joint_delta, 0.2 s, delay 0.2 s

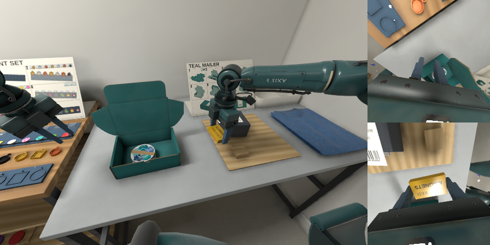R joints 113 49 -113 104 -77 81 -44, 456 -233 122, 0 -1 -100, -100 -9 0, 79. L joints 114 59 -107 99 -76 76 -95, 500 277 174, 20 -18 -96, 70 -66 27, 26. Torso joints 319. Base. Camera 114 -20 461, 77 -18 -61, -22 -97 0

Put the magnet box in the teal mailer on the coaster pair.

R465316534424528471634488 L500500500500501500499500 B500500500
